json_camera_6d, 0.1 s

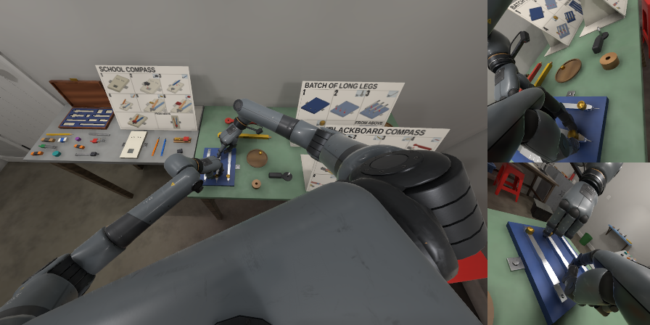R -74 -63 804, -13 54 83, -84 39 -38, 0, tips 35 77 94, 30 110 121, 6 40 65, -13 38 59. L -123 55 725, -1 48 88, -73 60 -33, 0, tips 16 -34 124, 24 -58 125, 6 -44 73, -13 -41 65. Base. Head -24 61. Camera 696, 0 -48 -88
{"right": {"position": [-0.074, -0.063, 0.804], "rotation": [0.526, 0.747, -0.406, -0.841, 0.386, -0.379], "gripper": 0.000, "thumb": [0.035, 0.077, 0.094], "index": [0.030, 0.110, 0.121], "middle": [0.006, 0.040, 0.065], "ring": [-0.013, 0.038, 0.059]}, "left": {"position": [-0.123, 0.055, 0.725], "rotation": [0.686, 0.640, -0.346, -0.727, 0.599, -0.334], "gripper": 0.000, "thumb": [0.016, -0.034, 0.124], "index": [0.024, -0.058, 0.125], "middle": [0.006, -0.044, 0.073], "ring": [-0.013, -0.041, 0.065]}, "base": [0.000, 0.000, 0.000], "head": [-0.413, 1.073]}

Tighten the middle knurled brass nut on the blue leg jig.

{"right": {"position": [-0.074, -0.062, 0.806], "rotation": [0.526, 0.748, -0.405, -0.842, 0.393, -0.369], "gripper": 0.000, "thumb": [0.035, 0.077, 0.094], "index": [0.031, 0.105, 0.123], "middle": [0.006, 0.040, 0.065], "ring": [-0.013, 0.038, 0.059]}, "left": {"position": [-0.123, 0.054, 0.726], "rotation": [0.606, 0.699, -0.379, -0.795, 0.529, -0.296], "gripper": 0.000, "thumb": [0.021, -0.064, 0.110], "index": [0.022, -0.029, 0.109], "middle": [0.006, -0.044, 0.070], "ring": [-0.013, -0.041, 0.062]}, "base": [0.000, 0.000, 0.000], "head": [-0.412, 1.073]}
